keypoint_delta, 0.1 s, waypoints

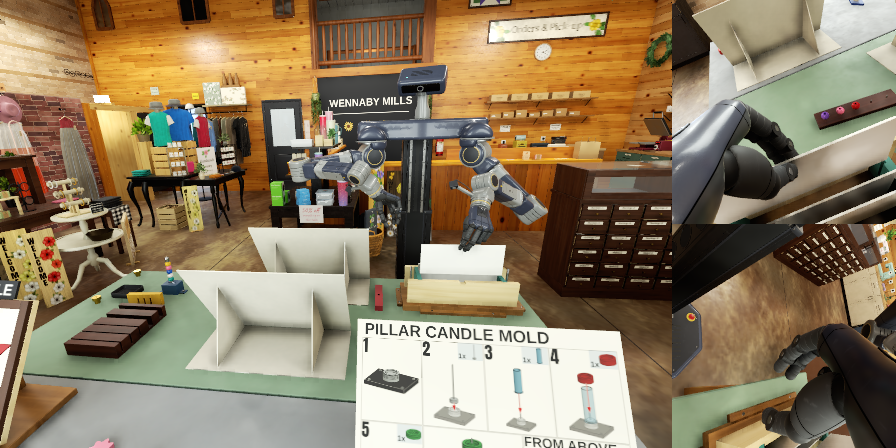R 200 363 1145, 23 94 -26, 74 0 67, 38, tips 15 20 125, 24 73 126, 6 73 125, -10 40 66, -21 39 59. L 397 384 935, -35 94 -1, 13 6 99, 0, tips 15 -42 124, 23 -54 125, 7 -53 125, -10 -43 56, -22 -42 51. Base. Camera 1446, -1 30 95, 100 3 0

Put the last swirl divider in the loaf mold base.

R500499500502500503495500496t500500500i500500500m500500500r500500500l500500500 L499505502503501498503501498t504464479i496519491m498519488r500500500l500500500 B500500500
